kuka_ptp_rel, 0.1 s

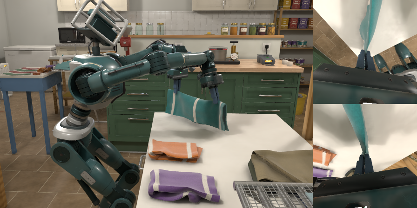R joints 109 8 -107 59 -88 91 -85, 609 -101 954, 24 -27 -93, 73 69 -2, 4. L joints 110 28 -95 99 109 -94 24, 427 87 955, -4 4 -100, -73 -68 0, 4. Torso joints 278. Base. Camera 393 -1391 1312, -5 96 -28, 100 5 0

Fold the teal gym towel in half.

R: PTP_REL {A1 -0.35, A2 -0.74, A3 0.35, A4 -1.14, A5 -0.17, A6 -0.81, A7 -3.20}
R: GRIP(2.4)
L: PTP_REL {A1 0.18, A2 -0.30, A3 -0.02, A4 0.50, A5 0.58, A6 0.27, A7 3.83}
L: GRIP(2.2)
